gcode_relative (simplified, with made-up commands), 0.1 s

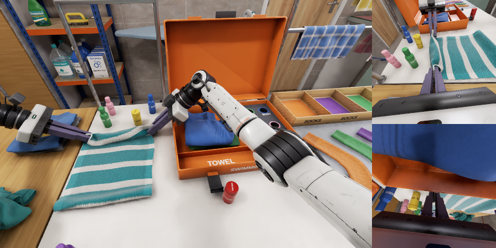R 618 79 829, 1 70 -71, -100 0 -1, 9. L 601 307 830, 12 -78 -61, -99 -15 -1, 6. Base. Head -5 42. Camera 153 -7 1268, 74 -7 -67, -9 -100 0

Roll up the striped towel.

T1 G91 G1 X0.0 Y0.0 Z0.0 A0.0 B0.0 C0.0 S8.0
T2 G91 G1 X0.0 Y0.0 Z0.0 A0.0 B0.0 C0.0 S6.6
